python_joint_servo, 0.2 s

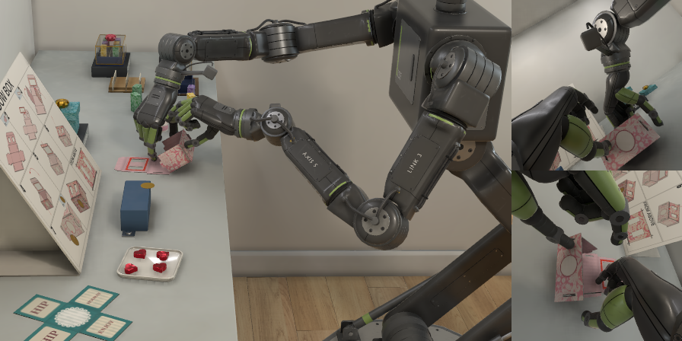R joints 75 13 -66 56 73 -72 -16, 616 -46 842, -11 -15 -98, 60 78 -18, 34, tips 15 13 124, 14 80 125, 6 44 74, -10 40 66, -22 39 60. L joints 28 19 -40 110 -12 -42 42, 579 24 914, 72 -27 -64, -60 22 -77, 34, tips 15 -13 124, 15 -80 125, 6 -44 74, -10 -41 66, -21 -40 59. Torso joints 342. Base. Camera 570 1713 1576, -8 -91 -41, -100 8 4
right.servo_j([1.304, 0.229, -1.160, 0.973, 1.271, -1.251, -0.271])
right.gripper.move(0.034)
right.move_thumb(0.015, 0.013, 0.124)
right.move_index(0.014, 0.080, 0.125)
right.move_middle(0.006, 0.044, 0.074)
right.move_ring(-0.010, 0.040, 0.066)
right.move_little(-0.022, 0.039, 0.060)
left.servo_j([0.495, 0.330, -0.694, 1.922, -0.217, -0.726, 0.734])
left.gripper.move(0.034)
left.move_thumb(0.015, -0.013, 0.124)
left.move_index(0.015, -0.080, 0.125)
left.move_middle(0.006, -0.044, 0.074)
left.move_ring(-0.010, -0.041, 0.066)
left.move_little(-0.021, -0.040, 0.059)
torso.move(0.342)
base.move(0.000, 0.000, 0.000)

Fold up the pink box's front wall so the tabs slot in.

right.servo_j([1.301, 0.224, -1.166, 0.964, 1.270, -1.255, -0.276])
right.move_thumb(0.016, 0.012, 0.124)
right.move_index(0.015, 0.080, 0.125)
right.move_middle(0.006, 0.044, 0.075)
right.move_ring(-0.010, 0.040, 0.067)
right.move_little(-0.021, 0.039, 0.060)
left.servo_j([0.444, 0.335, -0.691, 1.955, -0.251, -0.717, 0.740])
left.move_thumb(0.015, -0.013, 0.125)
left.move_ring(-0.010, -0.041, 0.065)
